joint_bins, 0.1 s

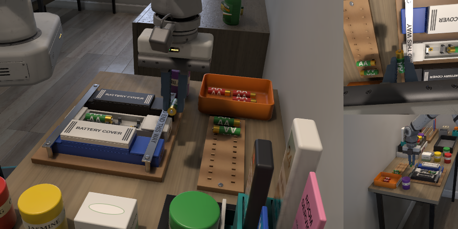R joints 49 37 95 0 49 59, 434 -430 80, 0 1 -100, -95 31 1, 13. Torso joints 451. Camera 350 -929 376, 14 83 -53, 99 -15 2

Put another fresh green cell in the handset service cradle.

129 126 132 124 131 88 0 128
